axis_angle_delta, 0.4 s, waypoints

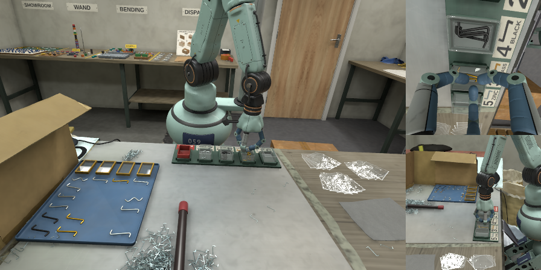R 240 182 40, -1 -1 -100, -91 42 0, 17, tips 0 -17 133, 14 8 132, -14 8 133. Base. Camera 1017 14 488, -89 1 -45, -1 100 4

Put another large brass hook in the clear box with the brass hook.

position: 0.0 0.0 0.3; gripper: 1.8; thumb: 0.0 -0.1 0.0; index: 0.1 0.1 0.0; middle: -0.1 0.0 0.0
